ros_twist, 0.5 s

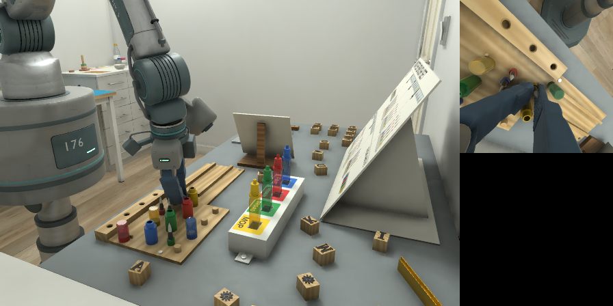R 552 -101 22, -7 18 -98, -38 90 19, 8. Base. Camera 915 -613 336, -40 85 -34, 91 42 -2

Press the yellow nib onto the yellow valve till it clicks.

twist: {linear: {x: 0.016, y: -0.005, z: 0.140}, angular: {x: -0.01, y: 0.00, z: 0.12}}
gripper: {position: 0.005}
cmd_vel: {linear: {x: 0.000, y: 0.000}, angular: {z: 0.000}}
